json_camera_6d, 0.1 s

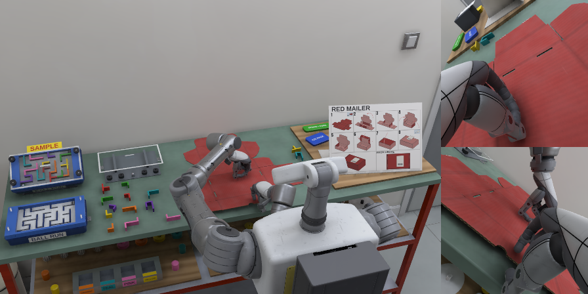R 147 229 1885, -12 66 74, -40 -72 57, 16, tips 16 28 122, 17 74 124, 7 47 80, -11 44 71. L 89 130 2044, -1 82 57, -90 25 -37, 0, tips 19 -44 119, 21 -54 119, 7 -48 68, -11 -47 60. Base. Camera 1274, 1 -82 -57
{"right": {"position": [0.147, 0.229, 1.885], "rotation": [-0.911, 0.227, -0.345, -0.396, -0.719, 0.571], "gripper": 0.016, "thumb": [0.016, 0.028, 0.122], "index": [0.017, 0.074, 0.124], "middle": [0.007, 0.047, 0.080], "ring": [-0.011, 0.044, 0.071]}, "left": {"position": [0.089, 0.130, 2.044], "rotation": [0.445, 0.518, -0.731, -0.895, 0.246, -0.371], "gripper": 0.000, "thumb": [0.019, -0.044, 0.119], "index": [0.021, -0.054, 0.119], "middle": [0.007, -0.048, 0.068], "ring": [-0.011, -0.047, 0.060]}, "base": [0.000, 0.000, 0.000]}

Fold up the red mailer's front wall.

{"right": {"position": [0.151, 0.224, 1.893], "rotation": [-0.911, 0.227, -0.345, -0.396, -0.718, 0.572], "gripper": 0.016, "thumb": [0.016, 0.028, 0.122], "index": [0.017, 0.074, 0.124], "middle": [0.007, 0.047, 0.079], "ring": [-0.011, 0.044, 0.071]}, "left": {"position": [0.088, 0.145, 2.051], "rotation": [0.445, 0.515, -0.733, -0.896, 0.246, -0.371], "gripper": 0.000, "thumb": [0.020, -0.061, 0.113], "index": [0.023, -0.038, 0.111], "middle": [0.007, -0.048, 0.068], "ring": [-0.011, -0.046, 0.060]}, "base": [0.000, 0.000, 0.000]}
